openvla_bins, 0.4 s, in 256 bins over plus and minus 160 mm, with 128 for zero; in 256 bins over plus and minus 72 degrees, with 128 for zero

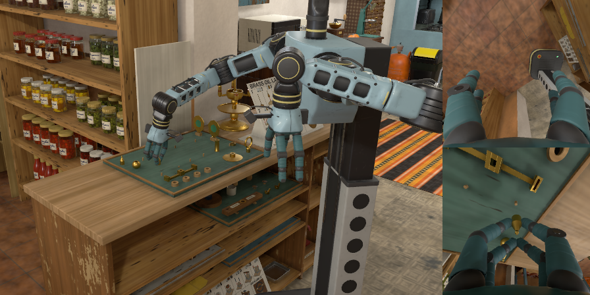R -246 40 1711, -23 88 42, -31 35 -89, 10, tips 19 -12 131, 19 14 131, -19 6 128, -19 -5 128. L 136 34 1041, -1 93 37, -16 -37 92, 112, tips 19 66 131, 19 -66 131, -19 -66 131, -19 66 131. Base. Camera 751, 1 -93 -37

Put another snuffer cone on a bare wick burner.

129 123 128 128 128 128 0 128 128 128 128 128 128 128 128 128 128 128 128 128 128 128 128 128 128 255 128 128 128 128 128 128 128 128 128 128 128 128 128 128 128
